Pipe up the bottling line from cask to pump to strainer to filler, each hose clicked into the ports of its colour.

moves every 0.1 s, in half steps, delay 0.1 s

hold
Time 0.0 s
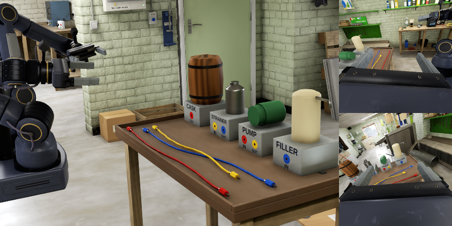C515 R439571617595511528524524406110e310571625 L416577745554507416416517448110e329533757

Re498504494
Re497512484
hold
hold
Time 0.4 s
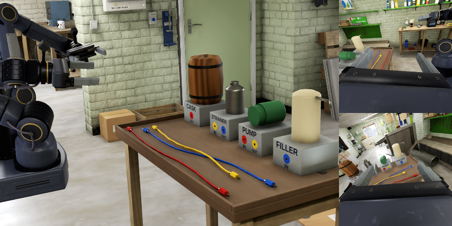C515 R439571617595511528525524406110e309573623 L416577745554507416416517448110e329533757

hold
B501499500
B507496500
B517490500
B528483500
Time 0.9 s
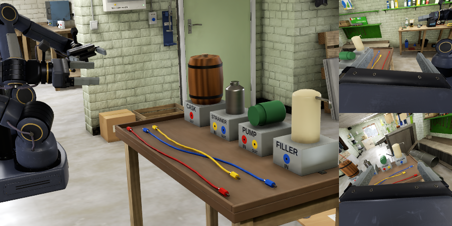C515 R441571617595511528524524406110e313573622 L417577745554507416416517448110e332533757

B539477499
R508502497 B547472499
B553468499
B554467500
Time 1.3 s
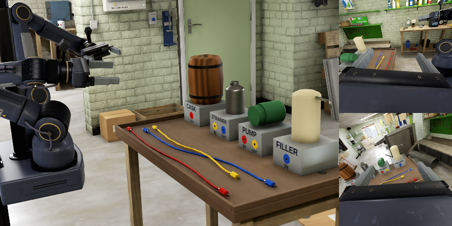C515 R461571614595511527524524406110e335573619 L438577743554507416416517448110e355533754

B554468499
B551470499
B545473499
B538477500
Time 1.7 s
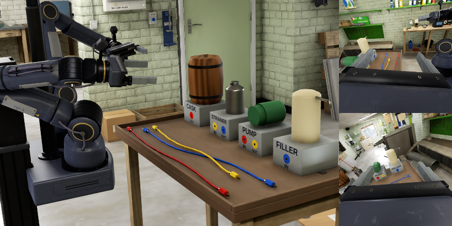C515 R490571610596512527524524406110e359573617 L468577739553507416416517448110e379533751

B529482500
B518489500
hold
hold
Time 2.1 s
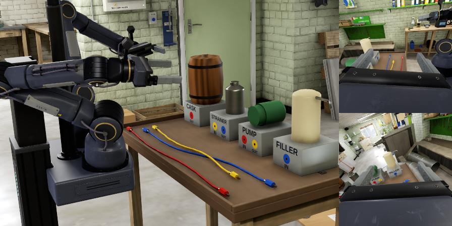C515 R500571609596512527524524406110e369573615 L478577737553507416416517448110e389533749

hold
hold
hold
hold
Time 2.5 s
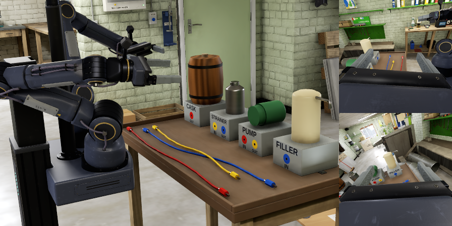C515 R499571609596511527524524406110e369573615 L476577737553507416416517448110e389533750

hold
R510502499504502501500 L513510508500492506500
R523504498509506501500 L530524519499482515500
R534506499513508502500 L542534528498476520500
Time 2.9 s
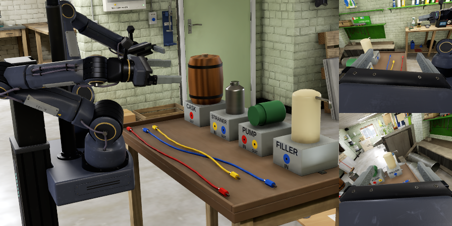C515 R501571609596511526523526406110e370571614 L478578739556509418418514445110e390533750

R537508498514508504500 L546536535499472522500
R539512497515510505500 L545536537497470522500
R542516498517512507500 L544538540495468523500
R542518498517512507500 L540538541495468523500
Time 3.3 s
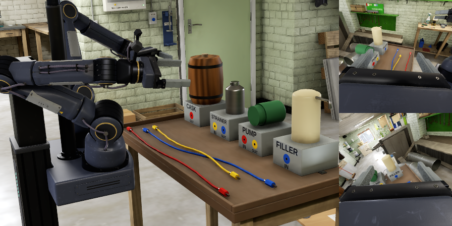C515 R510574608597512520514538409110e376565609 L489587747571518432431499427110e392534752

R542520498515514507500 L537536544495468521500
R540524499513514508500 L533536546494468519500
R538526499514512510500 L531536546494468519500
R536526500512512511500 L527536546494468519500
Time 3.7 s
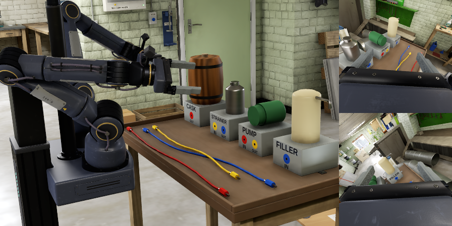C515 R517578608598515513504547412110e384558602 L495594755581526447448488415110e394534753

R536528500512514511500 L523536547492466520500
R534530501511514513500 L518536547492466520500
R532532501511514513497 L517536547491468518500
R530534502509512514500 L513538549491468518500
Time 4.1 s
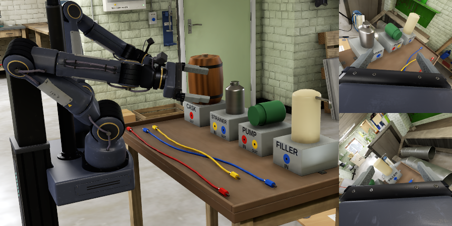C515 R526585608597525504490555417110e394551599 L501603767587536468476476406110e395535755

R529536503509512514493 L509538550491466516500
R526536501507514514500 L504536547491466516500
R525538504507514514490 L499536547491466516495
R525540504508512516500 L498538547491468516500
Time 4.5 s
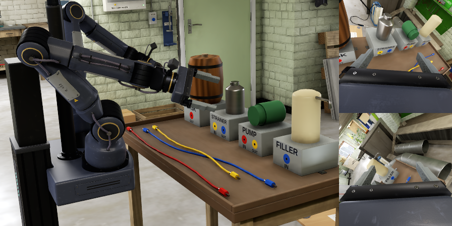C515 R531592609594534498478558422099e405544598 L502610776588544484499468405110e397535756

R521540505508512516496e556464521 L495538546491468516491
R519540506505512515500e557466524 L491536546491466516500
R517540507503512516495e557472518 L486536543490466514494
R517542505504512518500 L483538542490466514500
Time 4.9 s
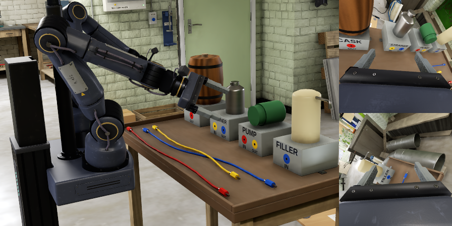C515 R536601610589544491464558427090e418537602 L501618786584554502526463411097e399535758

R515544505504512518496 L480538541490466514495
R513544506502512518500 L477536538490466514500
R511544507502512518496 L474538535490466514496
R507544508502510516500 L471538533490466514500
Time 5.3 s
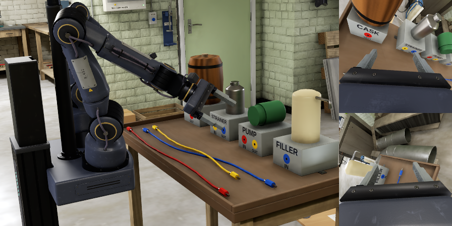C515 R539610612581556485450554432082e431533604 L497627795576563518551460424088e402536759

R505544509502510516496 L469536532492466513496
R505544509500510519500 L464536530492466513500
R505544507500510519495 L461536527492466513496e505508513
R503546508500510519500 L460536525492466513500
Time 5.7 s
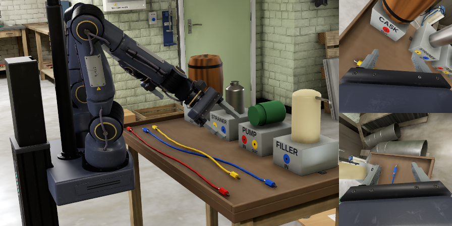C515 R541620614571567479438547437073e443533604 L490635801562572530572462442080e403537761

R501544508500510517495 L457534523492466513495
R498546507498510518500 L454534520493464515500
R496548508498510518495 L453534517493464515495
R496548508498510518500 L451534513495466515500
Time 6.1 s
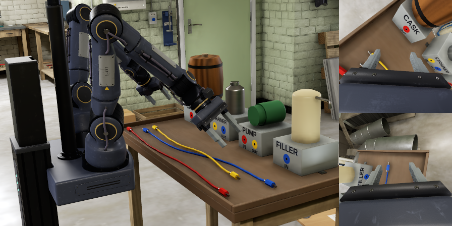C515 R541630615560575473428537442063e456534605 L481643806545580540588468465070e406538763

R494548508496510518495 L447534512495466515495
R492548507497508520500 L445532511495464515500
R490548508497508520500 L443530507496464514494
R489550506496510518500 L444528503496466514500
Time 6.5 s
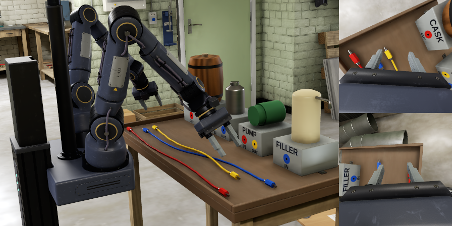C515 R540641617547582468420525446058e469536607 L470650809525585546597476490059e409539764

R487554507496510518500 L441530502497466516497
R485556505494508519500 L441530500497466516500
R484556503493508517497 L439530496499464515500
R484552503495508515500 L439528494502466516500
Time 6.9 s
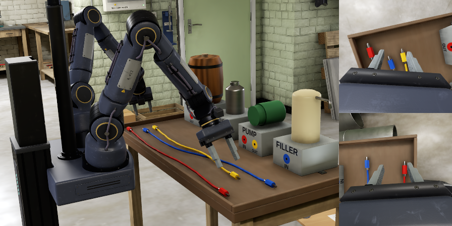C515 R538652619533586462414511451058e482541611 L458656809504588548598487515056e413541766

R484550503496506514497 L436528493502466518500
R485542501496504512497 L442528493503472516500
R487534500496502508500 L454526495505478513500
R492520501 L471516497503486508500
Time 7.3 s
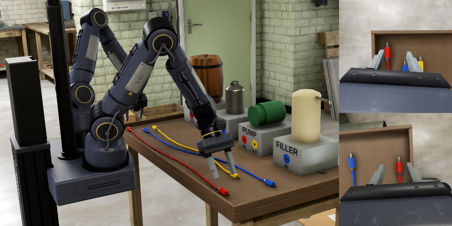C515 R535663619523588458411501454055e491547614 L446663808483586548593498537056e420544769

L489506498
hold
hold
hold
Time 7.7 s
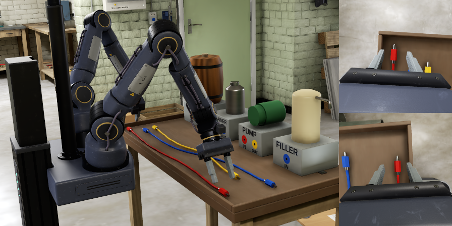C515 R535664619522588457411500454055e492547614 L443664808479585548591500541056e420545770

hold
hold
hold
R497498499
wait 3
R499500498500502500479 L497498499500500500478
hold
hold
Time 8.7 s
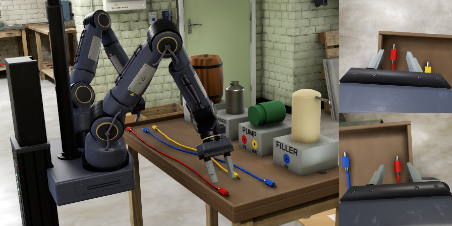C515 R535664619522588457411500455055e492547614 L443664808479585548591500541056e420545770

R498498501
hold
L500500500
R499506496 L498508501
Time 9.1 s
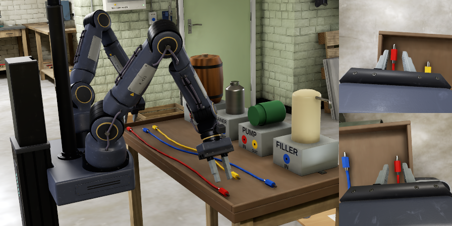C515 R535664619522588457411500455034e492547614 L443664808479585548591500541034e420545770

R498518494 L496520499500496500500
R498528494500502500500 L493530498500494500500
R497530497 L496532499
R497526499 L497530499
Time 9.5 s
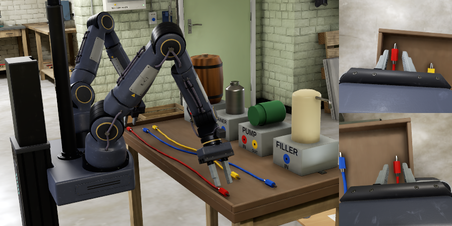C515 R534669618521588457410500456034e496550615 L443670808478585547590500543034e425548772

R497524499 L497526499
R498522501 L497520499
R500518500 L500512500
R500510500e511512496 L500506500
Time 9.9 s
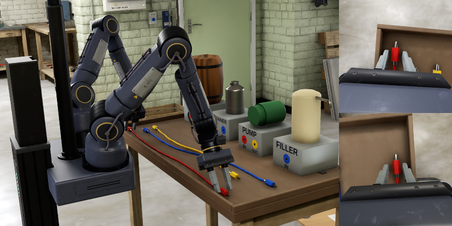C515 R534675618521588457410500456034e499553616 L443675808478585547590500543034e428551774

hold
R497500499 L497500499
hold
R497500499500500500466 L497500499500500500466
hold
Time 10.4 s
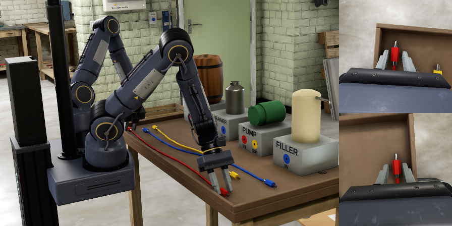C515 R534675618522587457410500456034e500554616 L443675808478585547590500543034e429551775

hold
hold
hold
hold
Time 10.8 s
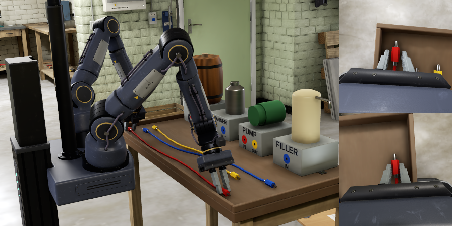C515 R534675618522587457410500456018e500554616 L442675808477585547590500543019e429551775

hold
hold
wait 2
R501472504500494500500 L504478501500506500500
R503444514500486500500 L510458503500514500500
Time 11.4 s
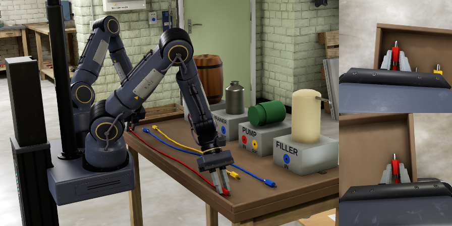C515 R535673619522587457411500454018e499552615 L443673808478585548591500542018e428550774

R506428534500474500500 L516446503500524500500
R506434553500466500500 L523450505500532500500
R509448575500462500500 L534454507500538500500
R509468586500462500500 L543462508500538500500
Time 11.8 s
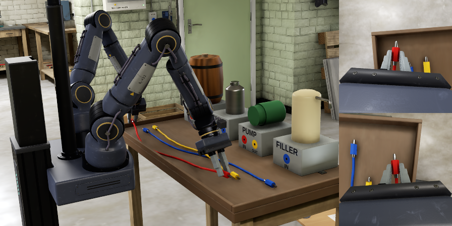C515 R536660630531587463424500435018e490545615 L448663809489585551598500521018e419544769

R511484592500462500500 L550472510500538500500
R510492594502460499500 L554478509500538500500
R509498597502460499500 L556486508499538498500
R508498595502462499500 L558490509499536498500
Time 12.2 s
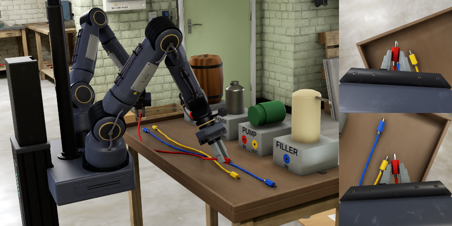C515 R539657650541587473445500416018e492546621 L460658811504585552600500492018e417542767

R508500595500462500500 L558494509500536500500
R509500597502462499500 L558496509500538500500
R507498599502462499500 L558498507499538498500
R507498597502462499500 L558500507499538498500
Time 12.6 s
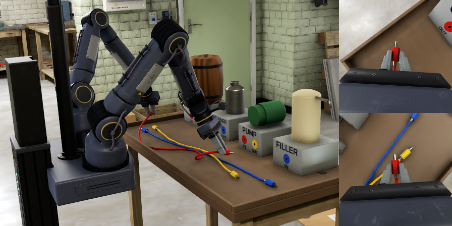C515 R541658670547587486471500404018e496548628 L473658813518585549594500466018e419544769

R505498598501462502500 L560500507502538499500
R505500598501460502500e525524529 L560500507502538499500
R507500593502462499500 L556502508500536500500
R507500593502462499500 L554504509499536498500
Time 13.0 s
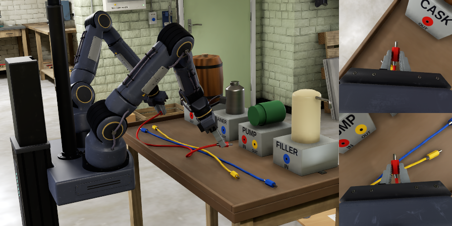C515 R542658691548588499499500400018e501553635 L485658815531585543581501441018e422547772

R509502597502462499500 L556508508499538498500
R514508593502462499500 L554512509500538500500
R525518584502462499500 L550518510501538502500
R538526572502464499500 L546522511500538500500
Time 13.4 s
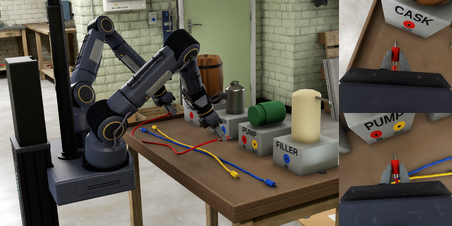C515 R546660711546588513527500404018e506560643 L497661817541585532562500421018e422554780

R543530551500468500500 L543524513500536500500
R541528532500476500500 L538524512500530500500
R531520515502488499500 L529514509
R522510507 L519506506502506499500
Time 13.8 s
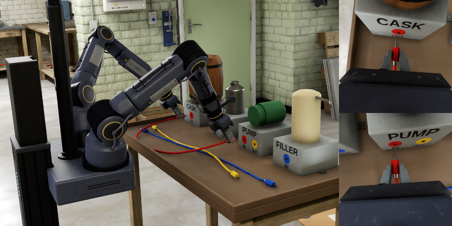C515 R554666720543588521544500410018e512568646 L506666820546586523545500411018e420565791

R511502500 L510500503
R503500497500500500500
R499498496
hold
hold
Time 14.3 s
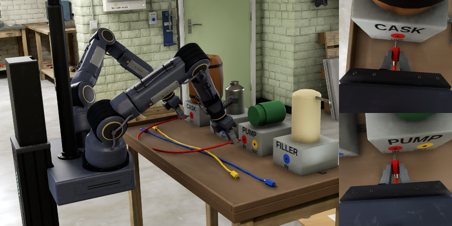C515 R556666720543587522544501410018e513569646 L507667821547585523544500410018e421566791

hold
L499496496
hold
L499496496
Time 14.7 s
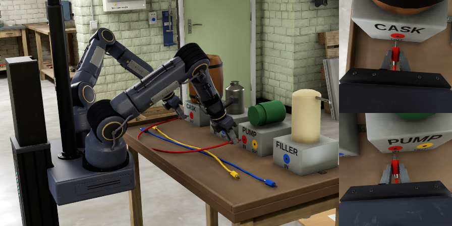C515 R556666720543587522544500410018e513569646 L507666821547585523544500410018e421566791

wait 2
R506498498 L509498501
R513498500 L518498504
R515500501 L521498505
R511498502 L517496507
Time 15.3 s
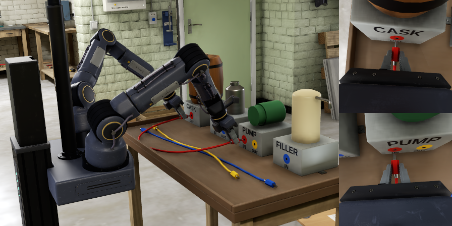C515 R558666720543588522544500410018e513570646 L509666822547585523544500410018e423568792

R508498504 L520496508
R510498505 L525498510
R518500509 L530498513
R525498510 L532498514
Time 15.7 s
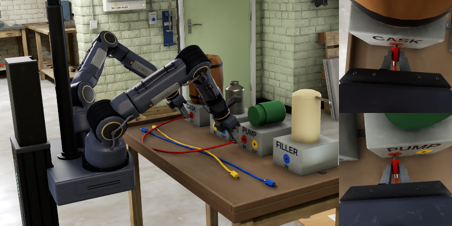C515 R560666721543588521544500410018e514572647 L513666823546586523544500410018e424571793

R531498515 L538498516501500496500
R538498518 L540498518
R536498517 L535498515
R541498520
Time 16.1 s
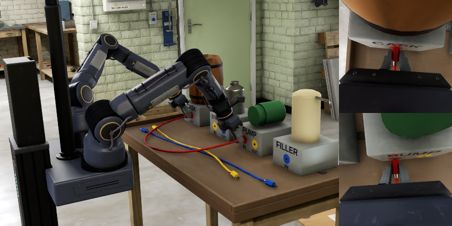C515 R562666722541589520544500410018e515576648 L514666824544587522544500410018e426574794

hold
hold
R520498508 L520498508
R507498502 L507498502
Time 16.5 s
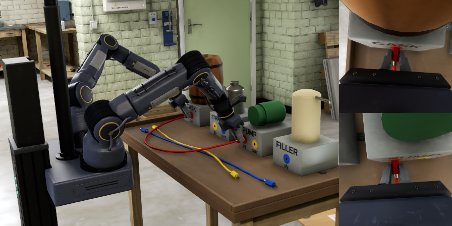C515 R563666723541589520544500410018e516576648 L514666824544587522544500410018e425573794

R499498498 L499498498
R494498496 L496496495
L496496495
hold
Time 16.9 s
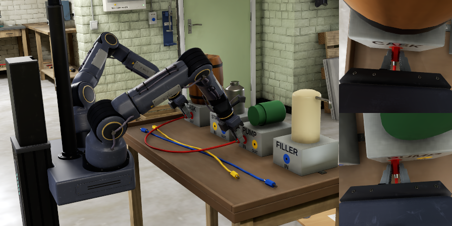C515 R563666723543588522544501410018e515573647 L514666824547585523544500410018e424571793

hold
hold
R494498496500500500516 L496496495500500500516
hold
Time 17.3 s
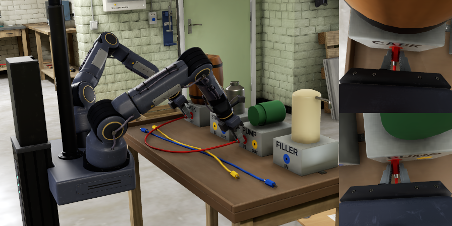C515 R563667723543587522544500410018e515573647 L514666824547585523544500410018e424571793

hold
hold
R497494497 L495496498
R483476489 L484478491
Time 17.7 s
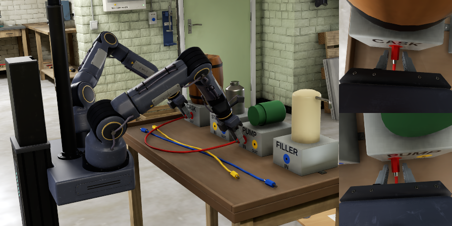C515 R562666722543588522544500410034e514573647 L513666823547585523544500410034e424570793

R467454480500504500500 L469458483500498500500
R462450471500518500500 L464454481500486500500
R468460464500532500503 L470466481500472500503
R478470457500538500500 L476474481500464500500
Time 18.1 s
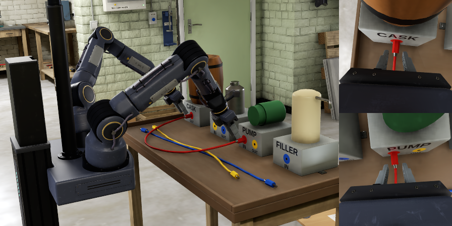C515 R556658718545588518536501407034e509564644 L507659821545585526550500413034e421560787

R480474450500540500500 L475476477498462501504
R484480442500540500500 L472480476498464501500
R486486441500538500505 L474484473498464501500
R491492439498538501500 L475488471498464501500
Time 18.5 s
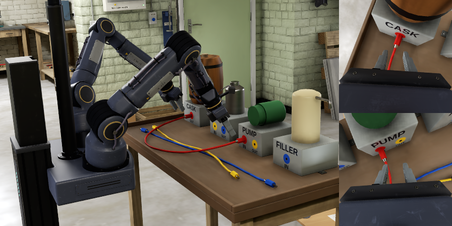C515 R552653707548587505508501400039e504557642 L502655816537586536571499430038e424552777

R493496439498540501500 L475490466500462500500
R495498438500538500500 L475494466501462502500
R495502438500538500500 L477496466498462501500
R495502438500538500500 L479498465498464501500
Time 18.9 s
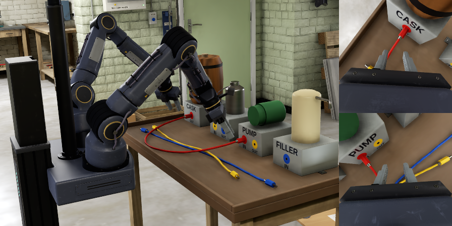C515 R551653694547588491479501402039e502554640 L497653809525586544588499452038e427548771

R498502439500538500500 L479500465498464501500
R497504437501540502500 L480502462498462501500
R495504438499538503500 L480504462498464501500
R496504440498538501500 L480504462501464502500
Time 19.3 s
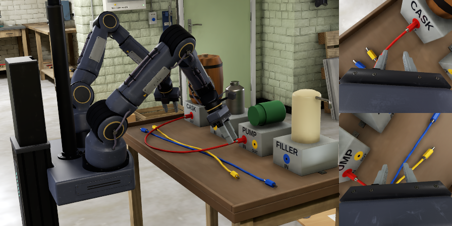C515 R550654682542588478452501412039e501553638 L493653802513587548597499477038e431547767

R494502441500540500500e503502484 L480506462500464500500
R495504438500540500500 L480508462498464501500
R494506441500538500500 L480508462498464501500
R495508443500538500500 L481510464498464501500
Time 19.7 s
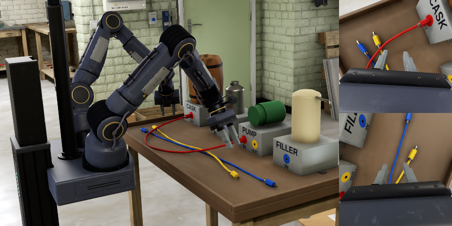C515 R550655669534588466429500430039e502553634 L489655794499587549600499504038e436547764

R495512443500538500500 L482514466498464501500
R495518444498538501500 L483522470498464501500
R494526453500536500500 L487526475498464501500
R493534468500532500500 L490532484498470501500
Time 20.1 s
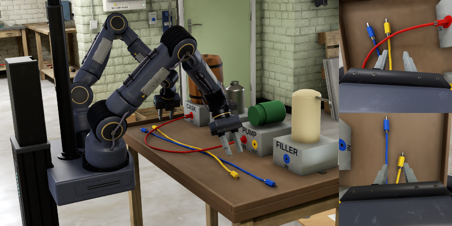C515 R549658657523588458412500452039e503555633 L486659787486588546595499530038e442550763

R495536485500526500500 L493530492500478500500
R496522495 L495518498500488500500
R497508499500504500500
hold
